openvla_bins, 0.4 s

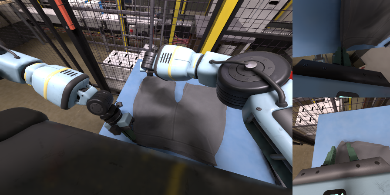R 26 -173 627, 4 -11 99, 100 6 -3, 35. L -63 177 439, 46 77 44, 86 -27 -43, 3. Base. Head 14 54. Camera 499, 0 -58 -81

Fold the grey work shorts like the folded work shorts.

128 128 128 128 128 128 81 143 131 126 128 128 128 11 127 145 128 128 128
